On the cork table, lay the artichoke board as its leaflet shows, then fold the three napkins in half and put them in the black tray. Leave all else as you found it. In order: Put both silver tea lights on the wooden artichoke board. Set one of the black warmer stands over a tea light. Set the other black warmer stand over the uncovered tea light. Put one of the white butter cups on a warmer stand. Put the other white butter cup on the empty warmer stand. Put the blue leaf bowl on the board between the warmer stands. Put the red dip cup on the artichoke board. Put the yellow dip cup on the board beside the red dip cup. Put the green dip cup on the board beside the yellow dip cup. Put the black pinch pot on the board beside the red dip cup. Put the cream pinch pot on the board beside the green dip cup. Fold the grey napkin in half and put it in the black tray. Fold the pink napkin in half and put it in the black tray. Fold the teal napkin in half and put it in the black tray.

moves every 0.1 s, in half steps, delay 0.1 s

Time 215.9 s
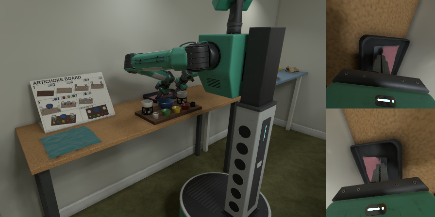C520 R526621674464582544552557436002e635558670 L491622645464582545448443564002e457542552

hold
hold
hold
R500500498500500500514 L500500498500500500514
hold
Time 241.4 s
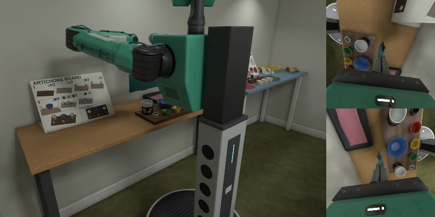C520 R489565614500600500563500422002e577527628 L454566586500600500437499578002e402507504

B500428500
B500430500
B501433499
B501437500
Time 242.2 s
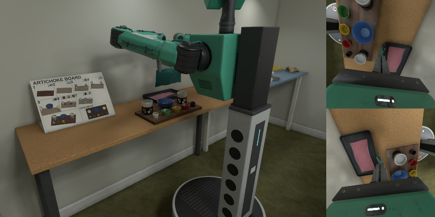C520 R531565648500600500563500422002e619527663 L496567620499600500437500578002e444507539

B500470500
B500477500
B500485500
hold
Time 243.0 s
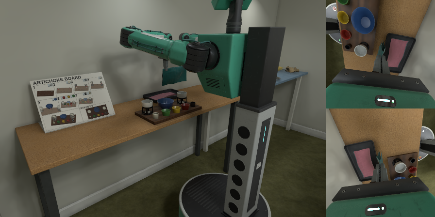C520 R540565656500600500563500422002e630527672 L505566627500600500437499578002e455507548

hold
hold
hold
hold
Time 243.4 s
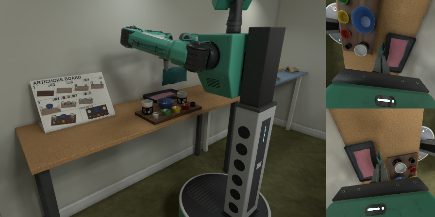C520 R541565656500600500563500422002e631527672 L506566628499600500437500578002e456507548

hold
R498502502503500504500 L496502503503500504500
R493504507507500505500 L493504507507500505500
R490508512509500507500 L491508509509500507500
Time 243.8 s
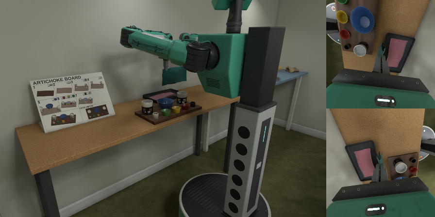C520 R540565657499600501563502422002e631527672 L505567628498600501437498578002e456506549

R486510514511500508500 L486510512511500508500
R482512517512500510500 L482512517512500510500
R481512521514500510500 L481514521514500510500
R478514526514500512500 L478516526514500510500
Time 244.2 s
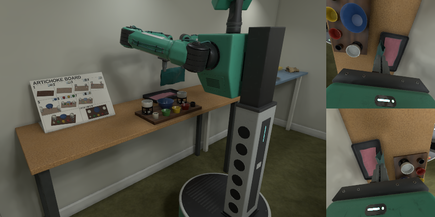C520 R537567660493599509562511423002e631528672 L502569632492599509438488577002e455507548

R476516528516500512500 L474516528514500512500
R473518533516500512500 L472516531516500514500
R469520535516500512500 L471518535516500514500e505500507
R466520540516500514500 L465520538516500512500
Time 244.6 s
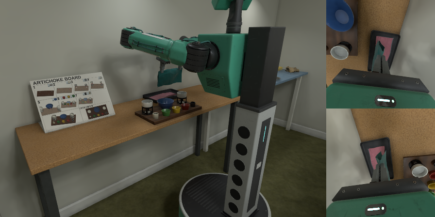C520 R531570667485597519561525424002e631530672 L497572638484597520440475576002e456508549

R464522542516500514500 L462522542516500512500
R464524544516500512500 L462524542516500512500
R462524542516500512500e484508499 L462524544516500514500
R462524544516500514500 L462526542516498512500
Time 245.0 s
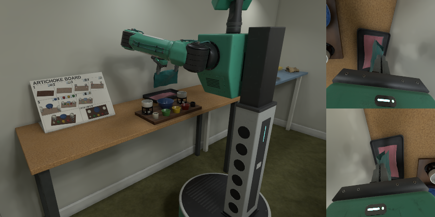C520 R523575676477593530558538428002e629533672 L489576648476592530442462572002e456510551

R464526542516500512500 L462528542516498512500
R468530539514500510500 L465530538514500510500
R469532535514500510500 L469534535512500510500e508516513
R474536530512500510500 L474534528512500510500
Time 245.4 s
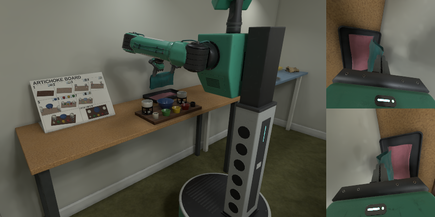C520 R516580685469587539554549432002e626536672 L481583657469587539445451568002e457514553

R481536523509500509500 L479534523511500508500
R484534517507500507500 L484534517509500507500
R486532514507500505500 L486532514
R489530510 L489530510502500502500
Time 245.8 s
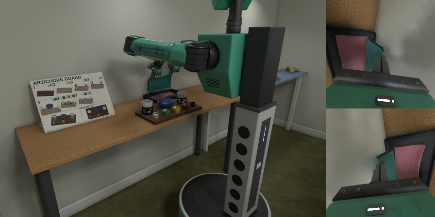C520 R512588691465583544551556435002e625540671 L477589662465582545449443564002e459518555

R493526507 L493528505
R497522505 L496524503
R498520502 L496518503
R498514502 L498516502
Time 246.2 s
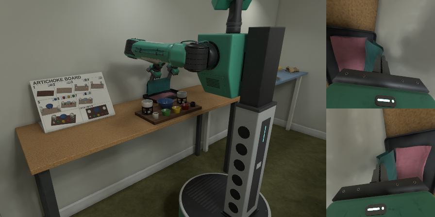C520 R510593692464582545551558436002e623543671 L476595664464582545449443564002e459522557

R498510500 L498510500
hold
R500502498 L500502498
hold
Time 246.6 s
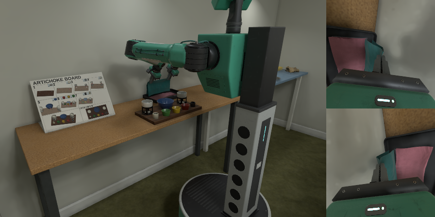C520 R510595693464582545551558436002e623544670 L475597664464582545449443564002e460524557

hold
hold
hold
L500498498
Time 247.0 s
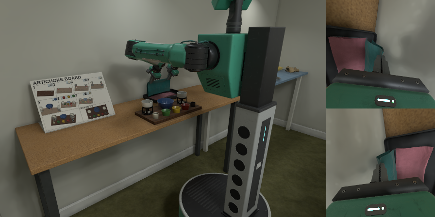C520 R510595693464582545551558436002e623544670 L475597664464582545449443564002e460524557

L502498498
hold
hold
hold
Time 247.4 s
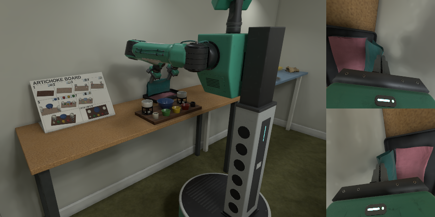C520 R510595693464582545551558436002e623544670 L475597664464582545449443564002e460524558

hold
hold
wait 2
R503502495 L501502494
R505506491 L505506491
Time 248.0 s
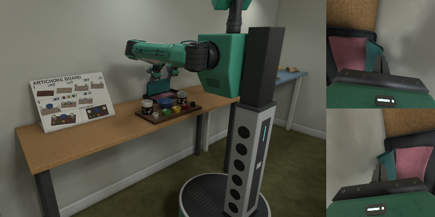C520 R510595693464582545551558436002e623544670 L475597665464582545449443564002e460524558

R506510489 L506510489
R508512489 L508512489
R512514486e506498501 L510514486
R513516482 L512516484
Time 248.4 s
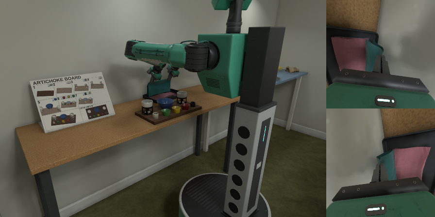C520 R511596692464582545551558436002e624545670 L477598663464582545449443564002e459524557

R513516482 L513516480
R513518482 L515518479e500500500
R513518480 L513520480
R513518480 L513520482
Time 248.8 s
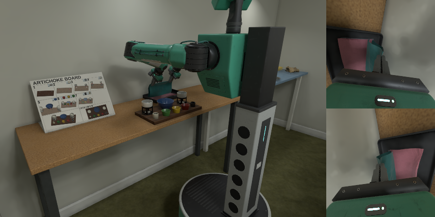C520 R513600688464582545551558436002e626546670 L479601660464582545449443564002e459525556

R513518482 L513520482
R513520482 L513520482
R513520482 L513520482
R513520480 L513520482
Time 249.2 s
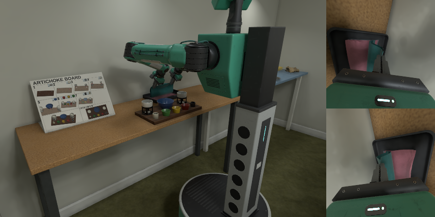C520 R517604684464582545551557436002e629549670 L482606656464582545448443564002e458527556

R513518482 L513520482
R513520482 L513520480
R513520482 L513520482
R513520482 L513520482
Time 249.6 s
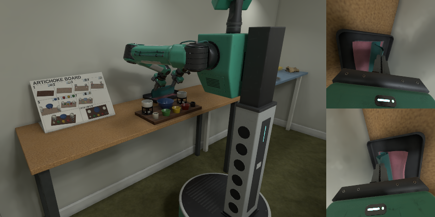C520 R519608681464582545551558436002e630550670 L485609653465582545449443564002e458529555

R513520482 L513520482
R513520482 L513520482
R513520482 L513520482
R513520482 L513522482
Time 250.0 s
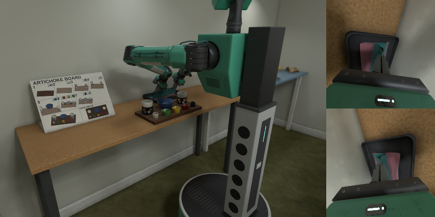C520 R522612678464582545551558436002e632552669 L488613649465582545449443564002e457532554

R513520482 L512520484e503502504
R513520482 L514520484e503502504
R512520484 L512518484e502510502
R510516486 L510518484e500512498
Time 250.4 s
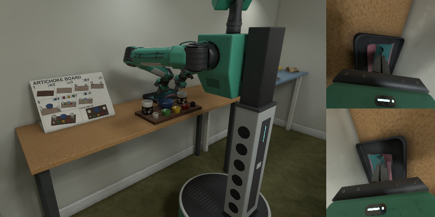C520 R524616675464582545551557436002e634555669 L490617646465582545449443564002e458533555

R508514489 L508514487
R508512489 L508514489
R507508491 L507510491
R505508493 L505506493
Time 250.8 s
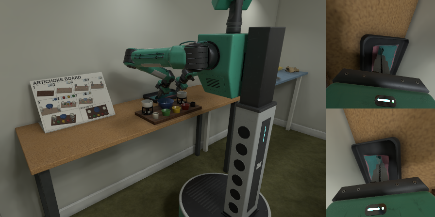C520 R526619672464582545551558436002e635556668 L492620644465582545448443564002e458535554

L503504495
R501502496
hold
hold
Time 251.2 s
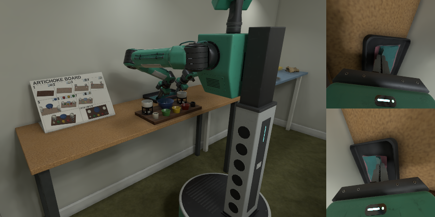C520 R527620672464582545551557436002e636557668 L493621643465582545448443564002e458536554

R500500498500498500514 L500500498500500502514
hold
L499500496500500500500
hold
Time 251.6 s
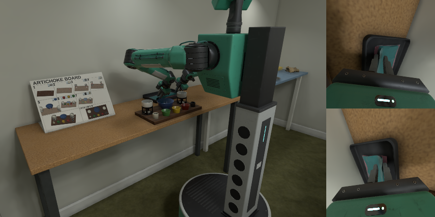C520 R527620672464582544552557436016e636557668 L493621643464582545449442564016e458536555

hold
hold
R503496495 L503496495
R505490493 L505490493
R506484489 L507484491
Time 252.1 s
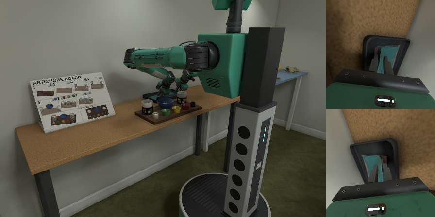C520 R527619671464582544552557436016e637556668 L493621643464582545449443564016e457535554

R508482487 L508482489
R510476486 L512478486
R510470484e503480506 L512472484
R510464484 L512464484
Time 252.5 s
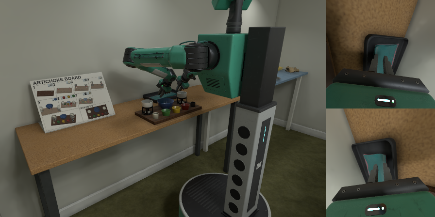C520 R529614669464582544552557436016e638554669 L495616641464582545449443564016e456533553

R510460484 L510460484
R512454484 L511454482e495466497
R512448484e502484502 L512448484e495460495
R512442484e505472505 L512442484e495460493
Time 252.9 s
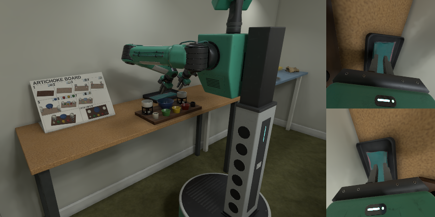C520 R531607667464582545552558436016e639551669 L497609638464582545449443564016e455528552

R516442483500502500509e507466507 L511440480500500500509e496462488
R524436486 L507438469e491458481
R534436487500500500509 L502438459500500500509
R543440491 L497440454
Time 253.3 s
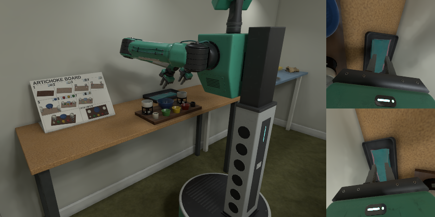C520 R535594664464582545551558436025e642545671 L499596634464582545449443564025e454520549

R548446495500500498507 L494446450500500500507
R546452495 L493452453
R542456496500500500508 L493456457500500500508
R538460496 L494462460
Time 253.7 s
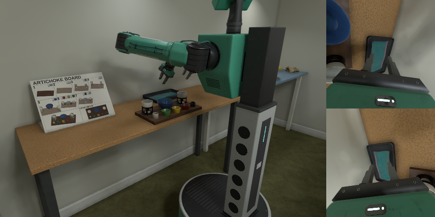C520 R544582663464582545552557436040e651539670 L498584624464582545449442564040e450513541

R536464496500500500507 L494464462500500500507
R532468495 L495468466e491470469
R528470496500500500508 L495472468500498500508e494474475
R524474496 L498476474
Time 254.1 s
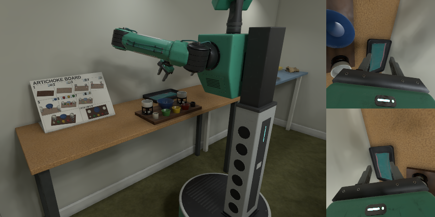C520 R552574662464582544551557436055e659535669 L496576617464582545449442564055e447508534

R522480499500500500507 L496480476500500500507
R518484497 L497484480
R514486498 L498486484
R508492497
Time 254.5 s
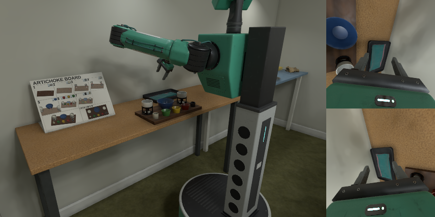C520 R556570662464582544551557436070e664533668 L496571612464582545449442564069e446505529

hold
L500502498
hold
hold
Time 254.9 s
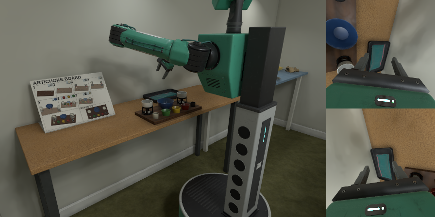C520 R557569662464582544551557436070e665532667 L496570611464582545449442564069e446504528

hold
hold
hold
hold
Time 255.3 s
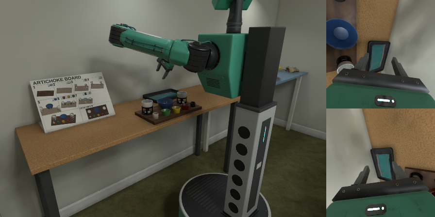C520 R557569662464582544551557436070e665532667 L496570611464582545449442564069e446504528

hold
hold
hold
hold
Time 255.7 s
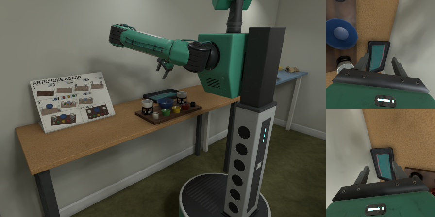C520 R557569662464582544551557436070e665532667 L496570611464582545449442564069e446504528

done
